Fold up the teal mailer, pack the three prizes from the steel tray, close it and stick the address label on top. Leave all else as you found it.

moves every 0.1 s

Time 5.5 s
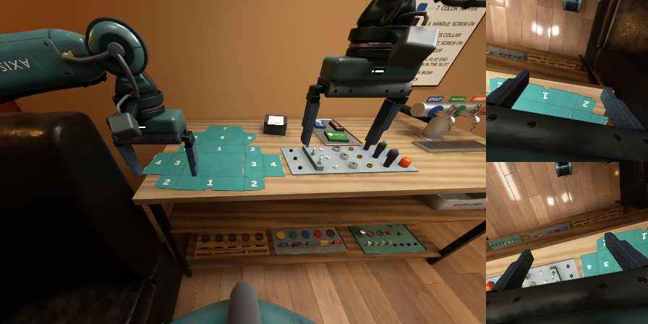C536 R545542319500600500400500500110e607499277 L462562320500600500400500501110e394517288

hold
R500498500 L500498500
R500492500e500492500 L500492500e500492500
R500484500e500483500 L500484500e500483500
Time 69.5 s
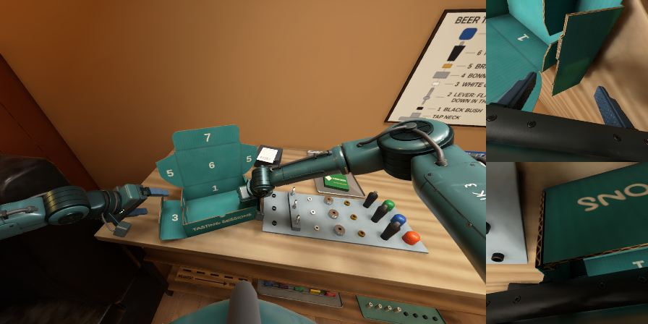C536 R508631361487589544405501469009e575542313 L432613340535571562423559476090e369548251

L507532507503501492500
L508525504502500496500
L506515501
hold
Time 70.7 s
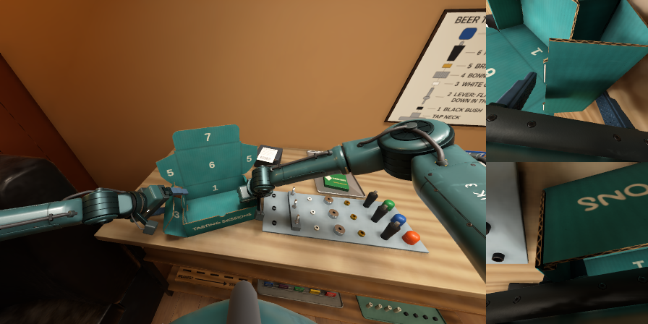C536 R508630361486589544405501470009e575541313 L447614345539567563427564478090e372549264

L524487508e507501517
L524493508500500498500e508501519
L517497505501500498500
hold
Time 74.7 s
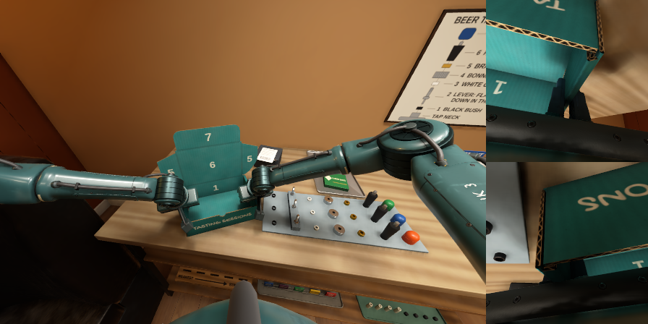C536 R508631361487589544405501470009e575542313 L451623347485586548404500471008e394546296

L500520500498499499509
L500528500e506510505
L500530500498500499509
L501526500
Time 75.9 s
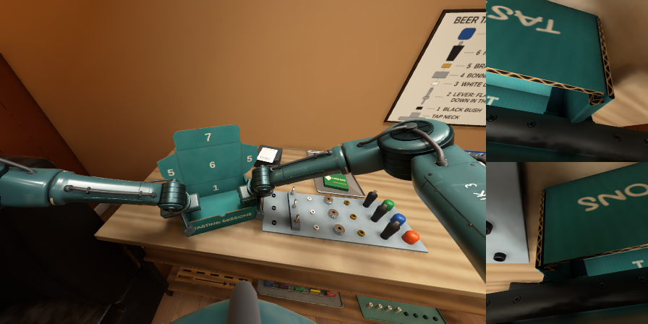C536 R508630361487589545405501470009e575541313 L451631346486589544404500471011e396548297

L499506503
hold
hold
L500503503503500501504
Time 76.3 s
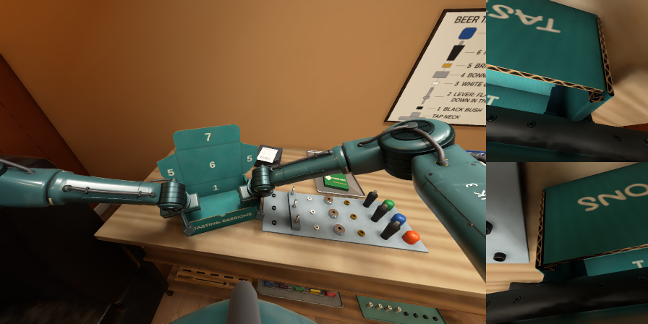C536 R508630361487589545405501470009e575541313 L451630346486589544404500471011e395548297

L500501503
L500500503
L500500503503500500504
hold
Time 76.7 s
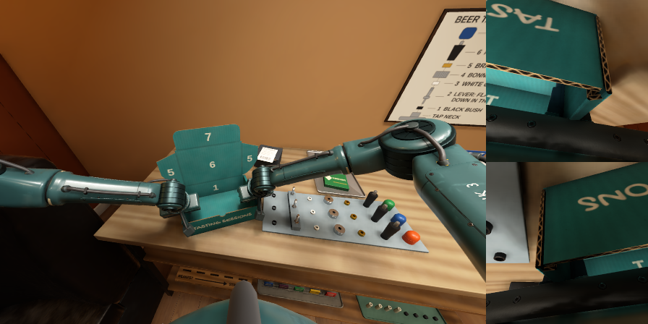C536 R508630361487588545405501470009e575541313 L451630346486588545404500471009e395548297

hold
hold
L500508502502500501508e502502502
L500514502e505504504
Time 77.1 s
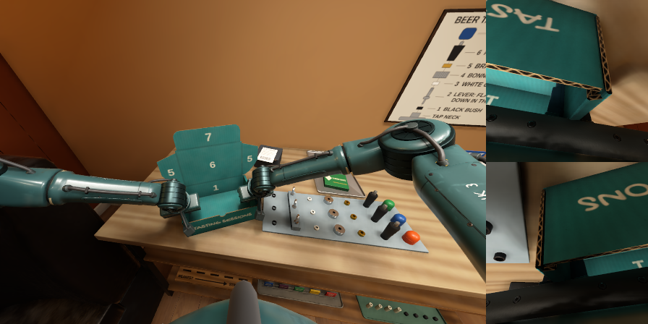C536 R509630361487589544405501470009e575542313 L451631346486589544404499471009e396548297

L500521502
L499526501503500500508
L499527501502500500508
hold
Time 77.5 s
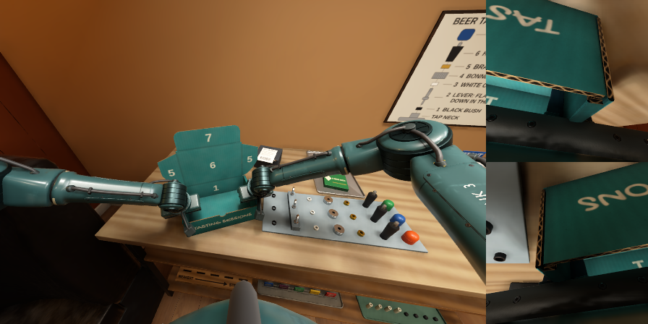C536 R508631362487589544405501470009e575542314 L451632347486589544404500471010e396549298

hold
R498506501 L499524501
L499515501
L499507501
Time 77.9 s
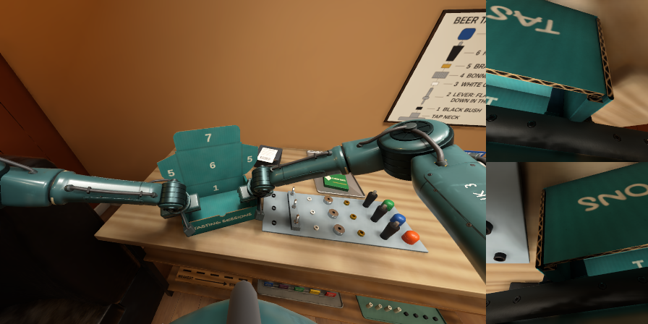C536 R508630361487589545405501470009e575542313 L451631346486589543404500471010e396548297

L500505502
hold
hold
R499506501502499502519 L500506502503500501518
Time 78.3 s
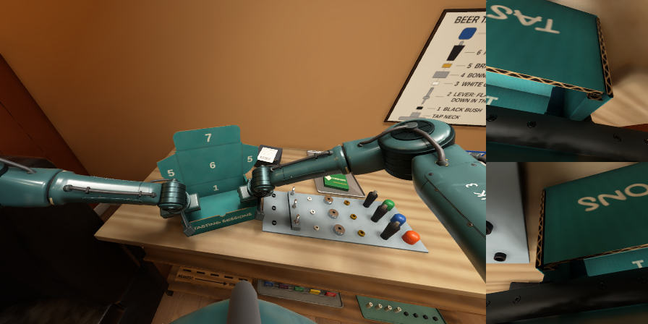C536 R509630361487589545405501470009e575541313 L451631346486589544404500471011e396548297

hold
hold
hold
hold
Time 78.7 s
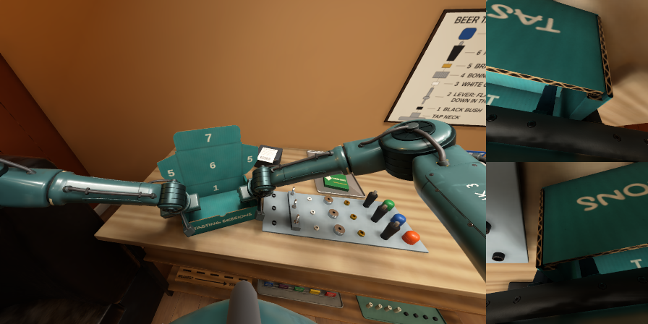C536 R508630361486588545405500469028e576542313 L451631346487588545404500471028e396548297

hold
R500494500 L500493499
R500471498e504497500 L501467498e494482495
R500449498e511467493 L501444497502499500500e490471491
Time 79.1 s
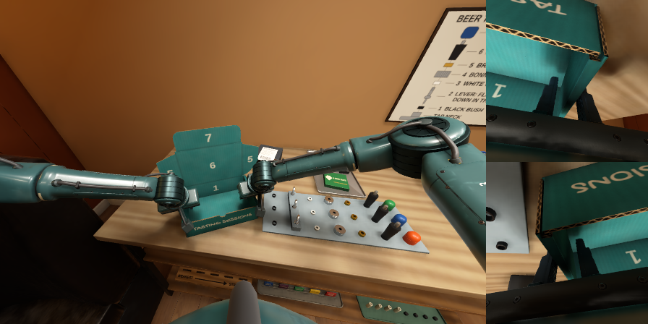C536 R508622360486588545405500470028e578540312 L451621345486588546404500471028e394545295

R502442496e509457491 L500437494501499499500e489469487
R511449496499502501532e516466488 L495443493499498491512e479477476
R527462497495505501500 L489453490495494479500e464489458
R542474498493508501500 L488467491495493478500
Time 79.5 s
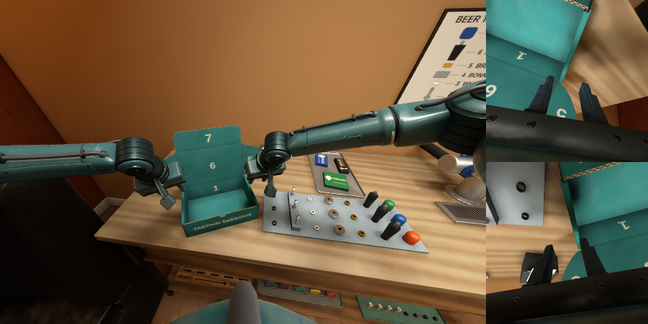C536 R517602359487590543403498474044e586525307 L448598341501591542408518464040e385535284

R551485498491509502500 L493484496498496488500
R543495499492507501500
R521500500496504500500
L500502500
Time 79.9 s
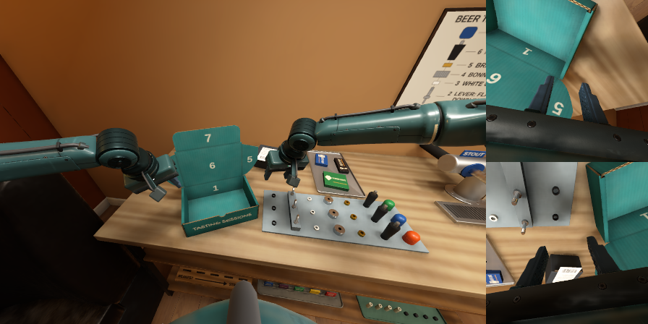C536 R530599358489593536402495483060e598524301 L447596341506591541410522462040e381536279

hold
hold
hold
B500500501
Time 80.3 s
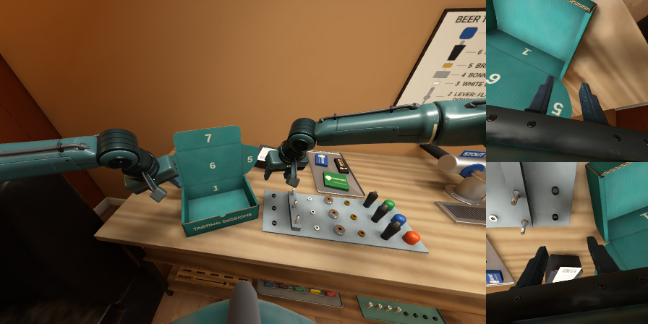C536 R530599358489593536402495483060e598524301 L447596341506591541410522462040e381536279

B499497510
B497491525
B495484542
B493480555
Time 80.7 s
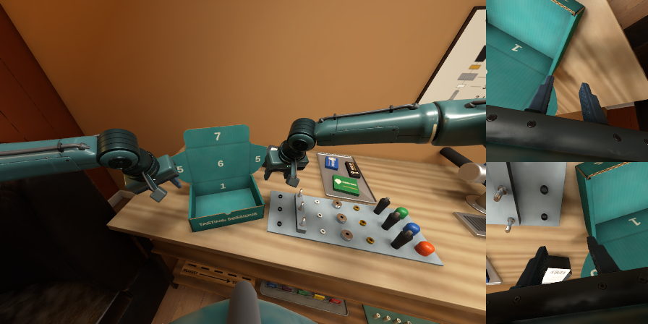C536 R530599358489593536402495483060e598524299 L447596341506591541410522462040e381536282

B493477563
B493477564
B494478560
B495482550
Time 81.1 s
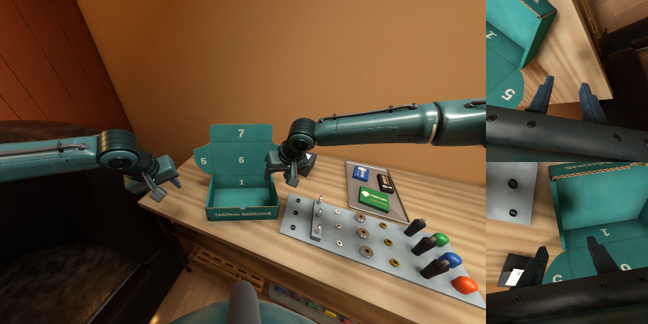C536 R530599358489593536402495483060e598524300 L447596341506591541410522462040e381536282

B496488534
B498494516
hold
hold
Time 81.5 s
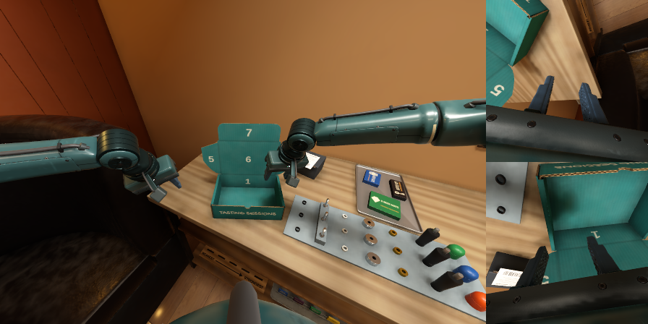C536 R530599358489593536402495483060e597524301 L447596341506591541410522462040e381536279

hold
hold
hold
R527502499497506501540 L506487512493497486500
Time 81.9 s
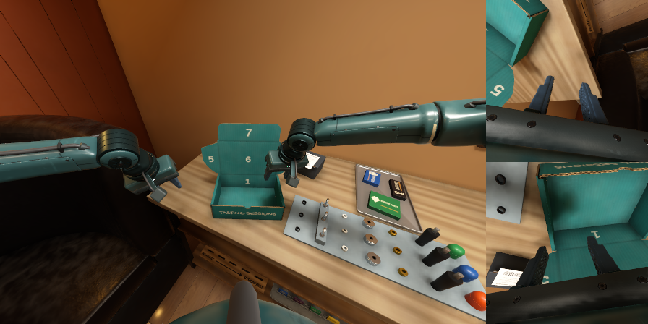C536 R532599358489593535401495484062e598524301 L448596341508592539411524462040e381536279

R554505497494511502540 L512473524486494471500
R565506496492513503540e537507474 L514466529483492466500
R564507496492513503535e532506474 L515466530481491467500
R563506497493513502500 L516468530480489469500
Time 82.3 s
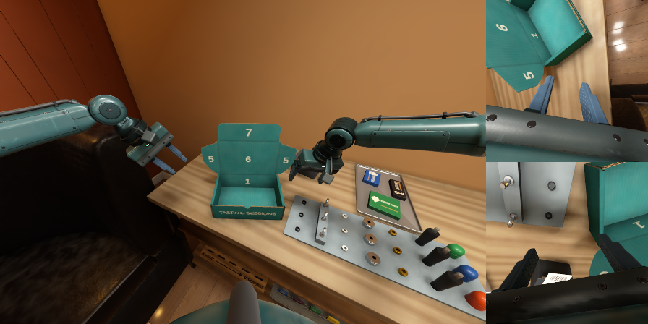C536 R559602357492596527401490505098e612527291 L454582354548586518436549440040e383537282

R564506496493514501500 L518471530478488471500
R564506496492514501500 L519472531476486473500
R563506496492513501500e516507481 L520474531475484475500
R563506496493513500500e513505483 L521476531473484478500
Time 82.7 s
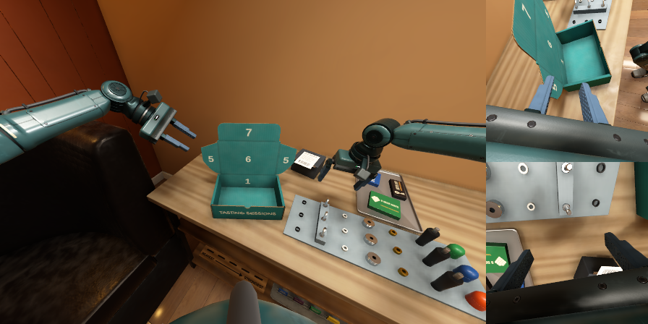C536 R587604355494598517404490526110e622532281 L462570367576565504471539412040e392540293

R563505496494514499500e510506487 L521476531471485480500e536508530
R562506496493514499500e509511490 L521476531471486482500e544515529
R561506496493513500500 L520479529472488483500e547517529
R563506496494514499500 L512489519481492489500e533510518
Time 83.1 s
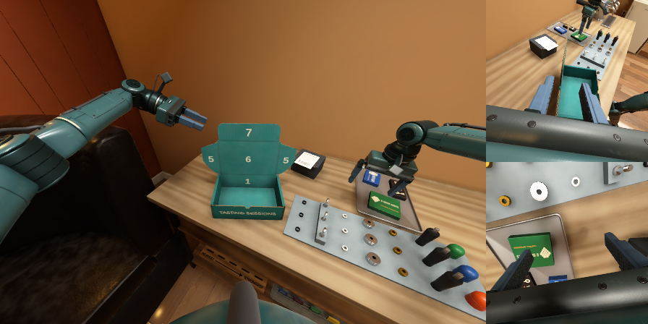C536 R614606353497600508412494546110e626536276 L472561380590543497495502400040e411545306

R561507496494514498500 L504497507493497496500
R554515496494512498500
R544524498496509498500
R526520499498505499500
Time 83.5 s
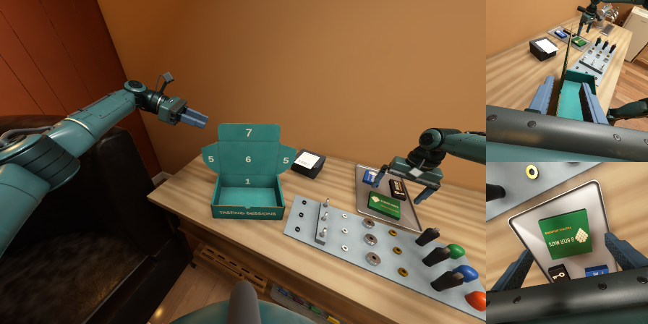C536 R636614352499600500420499560110e625540279 L472560381591542497497500400040e414546308

R509508499499502499500
hold
R499499501
hold
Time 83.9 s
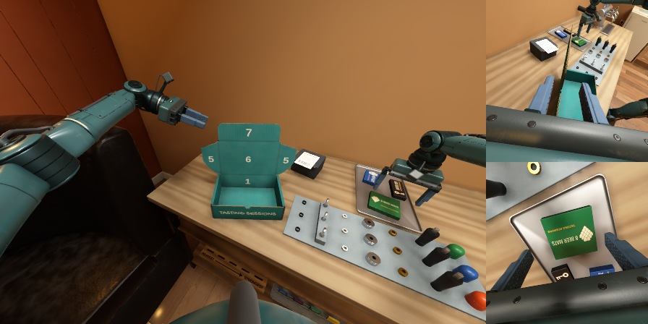C536 R637615352500600500421500561110e624541280 L472560381591542497497500400040e414546308

hold
hold
R500517504500499500500
R500534508500498500500
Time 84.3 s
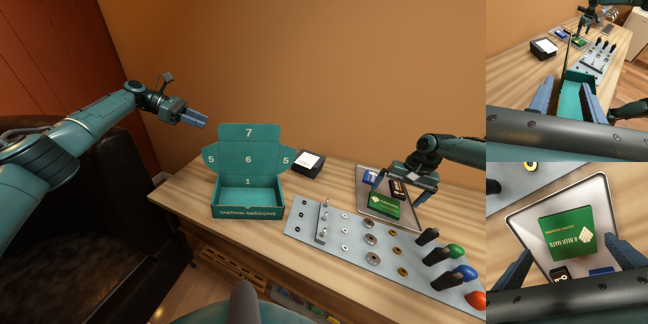C536 R637620353500600500420500560110e624543281 L472560381591542497497500400040e414546308

R500538506
R500531503
R500518500
R500507500
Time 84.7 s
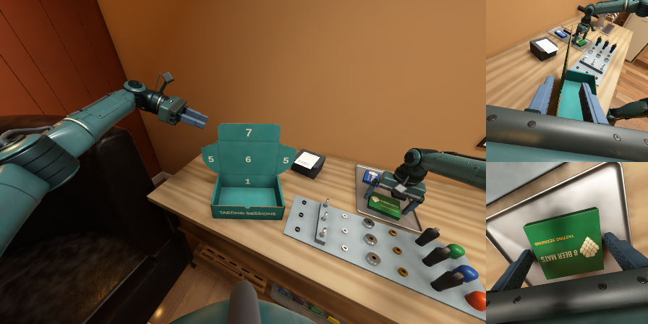C536 R636631354500600500420500559110e620550285 L472560381591542497497500400040e414546308

hold
hold
R500500500500500500482
hold
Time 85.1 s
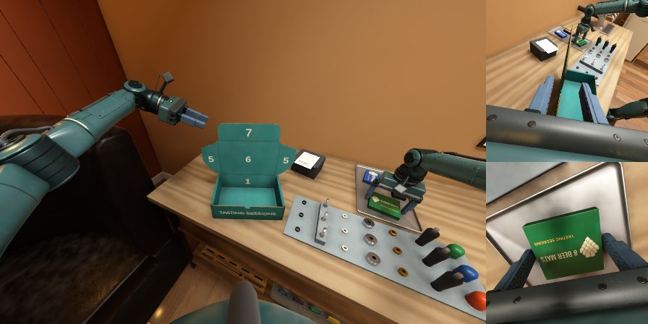C536 R637631354500600500420500560099e620550285 L472560381591542497497500400040e414546308

hold
hold
hold
hold
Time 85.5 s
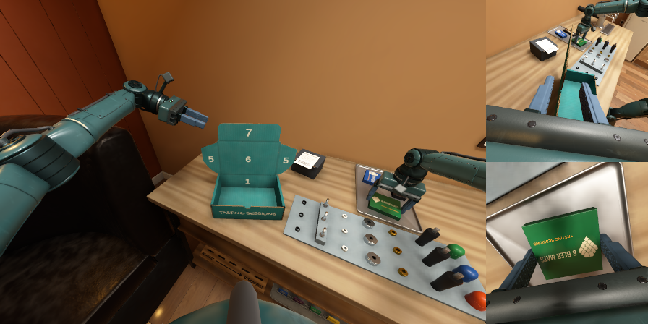C536 R637631354500600500420500560094e620550285 L472560381591542497497500400040e414546308

R497472500e505482494 Le499500500
R490446500500499500500e509471489
R470448501500496500500e507473490 L499500499
R450468502500493500500e502479495
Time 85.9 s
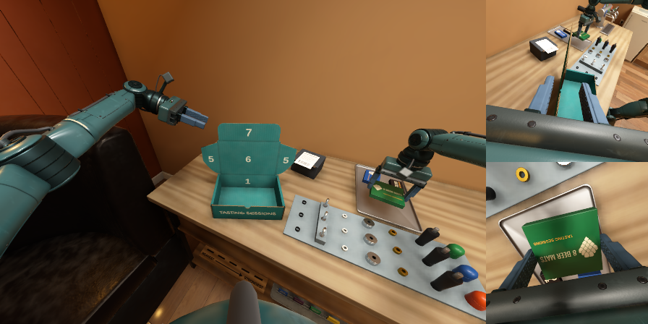C536 R628613355500600500417500556094e623541282 L472560381591542497497500400040e414546308

R438483504500491500500
R432491504500491501500
R432495503500491501500
R432495503500491501500e485491517
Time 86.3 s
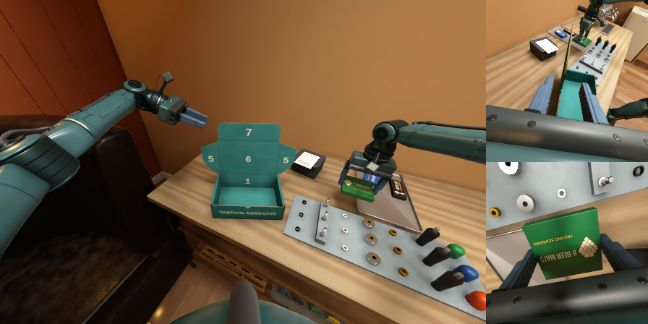C536 R599609356500600500410500544094e620536284 L472560381591542497497500400040e414546308

R432495503500491500500e480491522
R432495504500491500500e476492524
R432496503499491501500e473493524
R432495503500491501500e470495525
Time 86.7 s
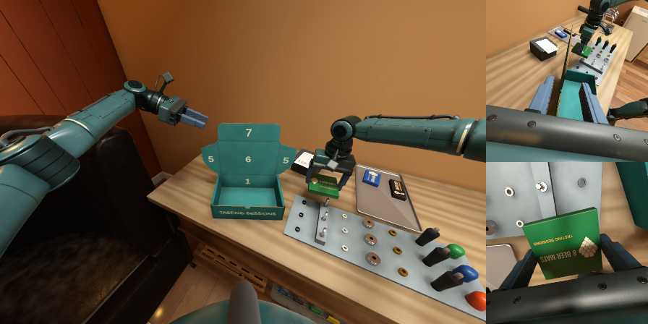C536 R569607357500600500405500532094e610532294 L472560381591542497497500400040e414546308

R433495503500491501500e466496525
R433496503500491500500e462496524
R432495503500491500500e457497524
R433495503500491500500e456500521
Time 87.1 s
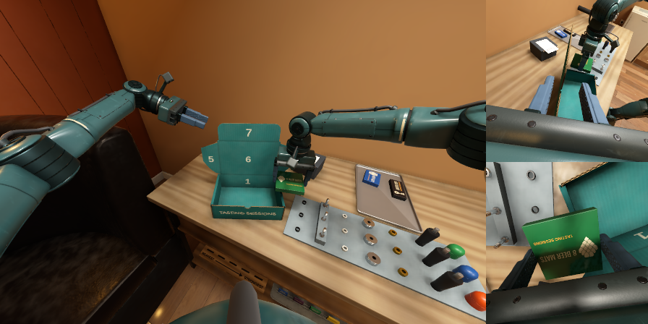C536 R539605358501600500402501518094e593530305 L472560381591542497497500400040e414546308

R432495503500491501500e452502519
R434497503500491501500e450504516
R439504503500492500500e450507512
R447512502500493500500
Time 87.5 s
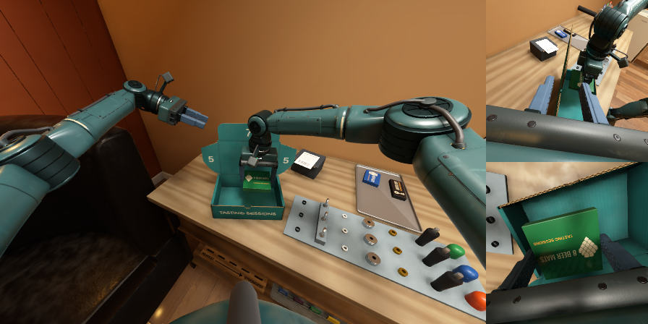C536 R511606359500600499400501506094e571532312 L472560381591542497497500400040e414546308

R469510502
hold
R501499501501500501500
hold
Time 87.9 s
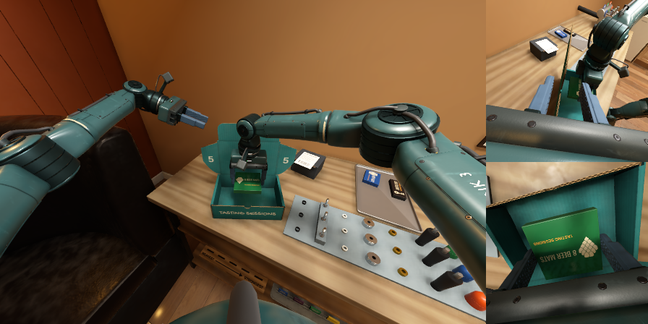C536 R506607360500600500400500503094e564535314 L472560381591542497497500400040e414546308

R501503500
R501519500
R501536500
R500543500
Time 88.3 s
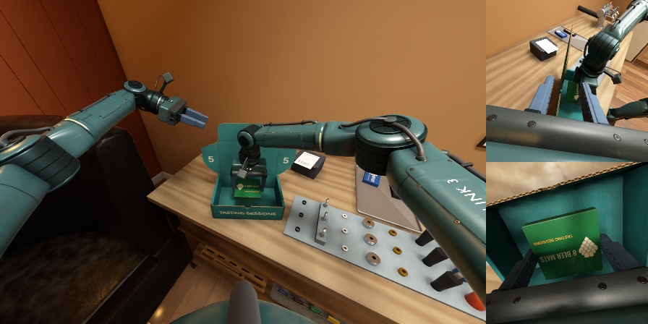C536 R507618359500600500400500503094e564540314 L472560381591542497497500400040e414546308

R500541500e492521502
R500532500
R500522500
R501511500
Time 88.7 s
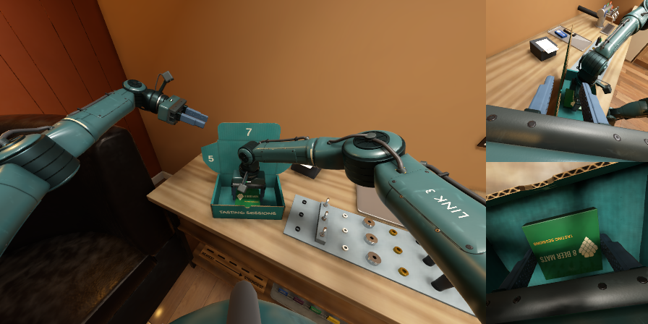C536 R507630359500600500400500503094e561547314 L472560381591542497497500400040e414546308

R500503500500500500516
hold
hold
R500500500
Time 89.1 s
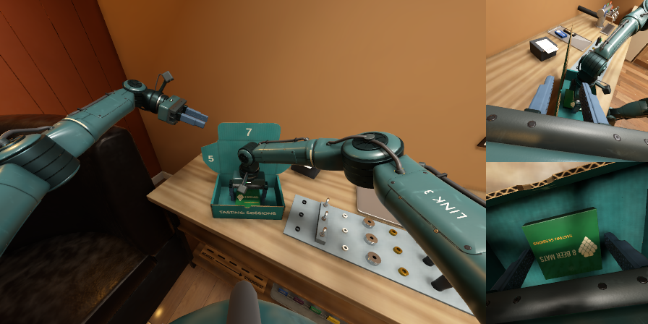C536 R506630359500600500400500503110e561548314 L472560381591542497497500400040e414546308

hold
hold
R500471500
R501442500500500500478e509465499
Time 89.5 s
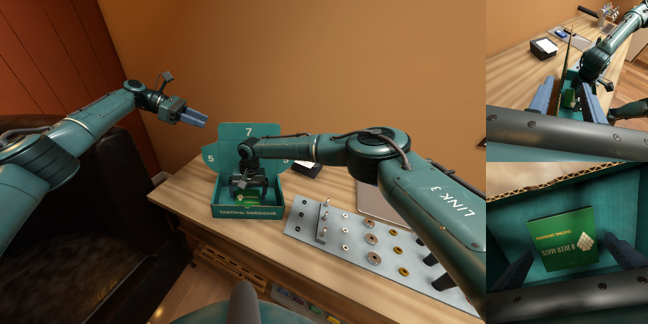C536 R507622359499600500400499504110e562545314 L472560381591542497497500400040e414546308

R508432500501501499500e514458496
R518442500503503497500e518463494
R540462501506506495500e533471491
R558483501508509494500e544477487
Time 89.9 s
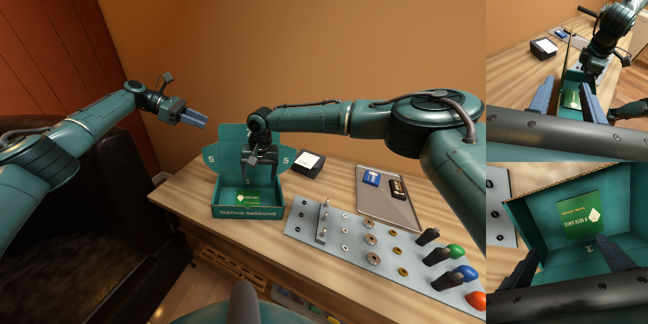C536 R519601360505600507401505510088e572530312 L472560381591542497497500400040e414546308

R567494502509511494500e546482484
R568497502510511494500e544486482
R568498503510510493500e542490480
R567498504510510494500e539493479
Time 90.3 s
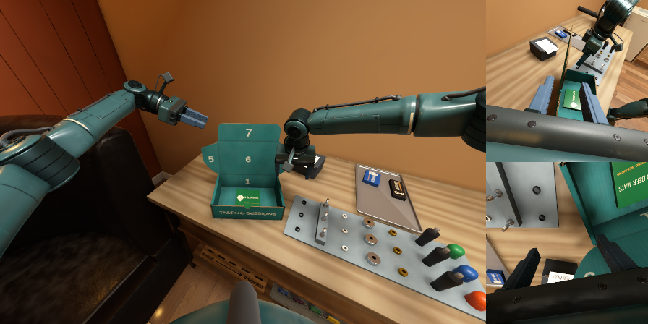C536 R549600361517596521404511527088e592523304 L472560381591542497497500400040e414546308

R567500507510510495500e538500478
R567501510510509495500e537510479
R566502514510508495500e534516480
R566503517510508496500e530518481
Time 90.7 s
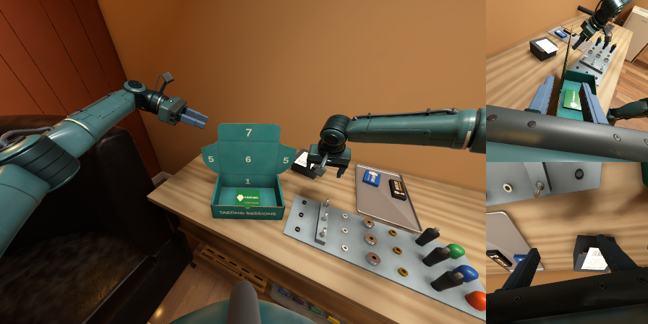C536 R578600367526591532410511541088e608526294 L472560381591542497497500400040e414546308

R566505519509507496500
R564505521509507496500
R564506522509507497500
R565505523510506497500
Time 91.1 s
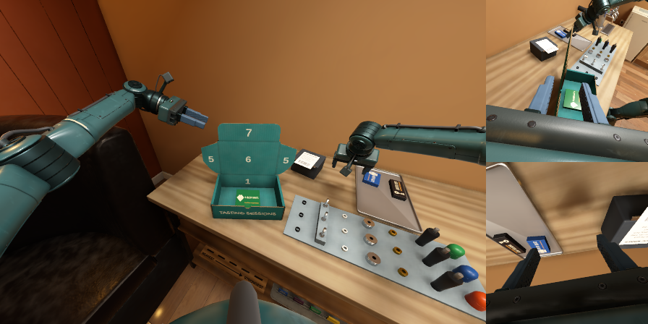C536 R607603376534585541415509552088e617533288 L472560381591542497497500400040e414546308

R564506523510506497500
R564506523509506497500
R563505523509506498500
R562507523510505498500
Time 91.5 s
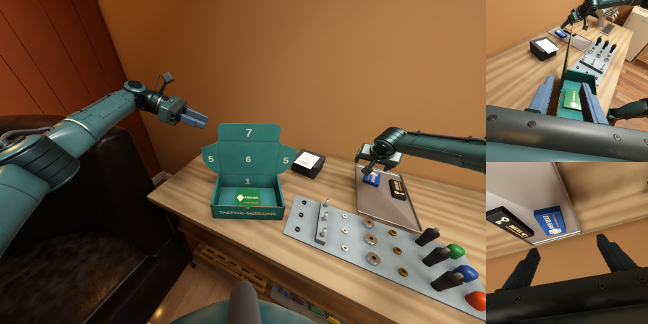C536 R635606386541577549420504560088e619540287 L472560381591542497497500400040e414546308

R555516520509504498500
R543524517507504498500
R524518510505502499500
R506506504
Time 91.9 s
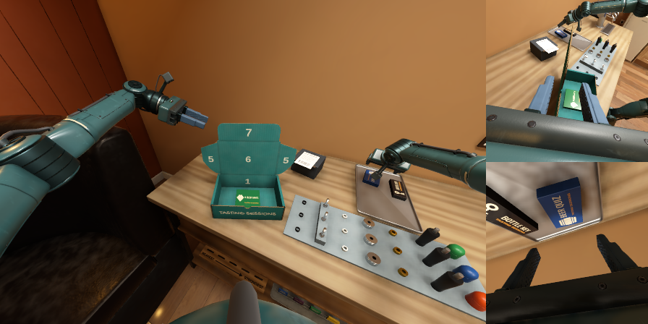C536 R650613391544572553423500564088e615549291 L472561381591542497497500400040e414546308

R499499502501500500500
hold
hold
hold
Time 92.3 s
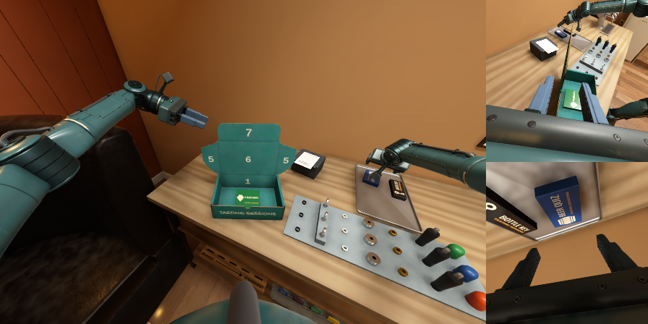C536 R650613392544572554423500564088e615550292 L472560381591542497497500400040e414546308

hold
R497517500500499500500
R495533501500498500500
R496535501
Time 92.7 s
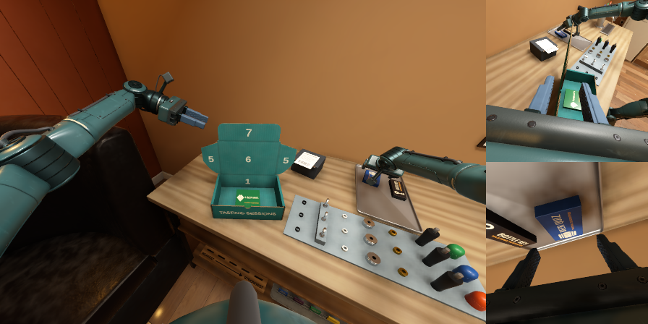C536 R649622392543572554422500563088e613553293 L472560381591542497497500400040e414546308

R498528500500499500500e490514507
R500517499
R500506500
hold
